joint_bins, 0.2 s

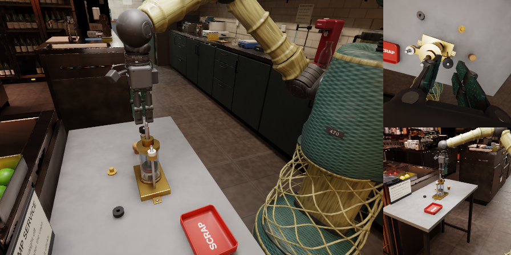R joints 143 30 27 86 -41 -72 -144, 812 -311 220, 0 0 -100, -23 -97 0, 35. Torso joints 482. Base. Camera 1037 231 496, -53 -70 -48, -81 59 3

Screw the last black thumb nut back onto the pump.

123 120 135 111 133 118 119 79 128 128 128 128
